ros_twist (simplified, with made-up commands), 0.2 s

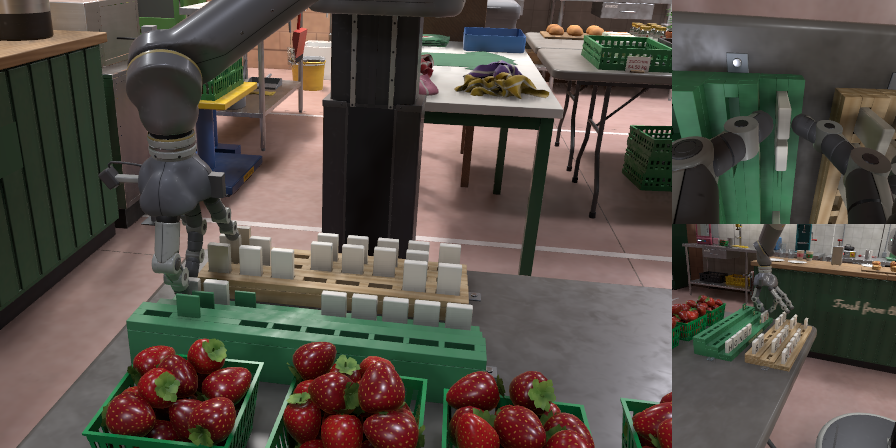R 648 -150 78, -7 0 -100, -100 -3 7, 16, tips 0 -22 176, 30 120 161, 0 17 179, -30 116 165. Base. Camera 1423 217 500, -91 -18 -38, -20 98 2

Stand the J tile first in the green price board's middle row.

twist: {linear: {x: -0.074, y: 0.002, z: 0.109}, angular: {x: 0.00, y: 0.00, z: 0.00}}
gripper: {position: 0.019}
thumb: {thumb_x: 0.000, thumb_y: 0.000, thumb_z: 0.000}
index: {index_x: 0.000, index_y: 0.018, index_z: -0.013}
middle: {middle_x: 0.000, middle_y: 0.005, middle_z: 0.000}
ring: {ring_x: 0.000, ring_y: 0.022, ring_z: -0.022}
cmd_vel: {linear: {x: 0.000, y: 0.000}, angular: {z: 0.00}}
